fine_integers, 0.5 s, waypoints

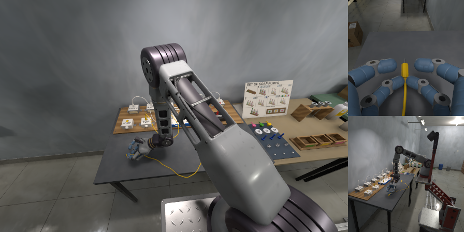R 589 405 54, -1 86 -50, 100 2 0, 22, tips 18 -19 131, 18 19 130, -18 7 144, -18 -10 144. Base. Head -6 45. Camera 231 182 692, 71 -7 -70, -10 -100 0
58943,40494,5402,-15689,-15989,-9074,2245,1841,-1925,13075,1842,1920,13040,-1842,700,14387,-1842,-1039,14446,0,0,0,-1000,7801

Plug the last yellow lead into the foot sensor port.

58964,40506,7710,-15676,-15989,-9076,2244,1842,-1926,13083,1842,1957,13055,-1842,-912,13575,-1842,663,13612,-1,4,3,-1013,7796
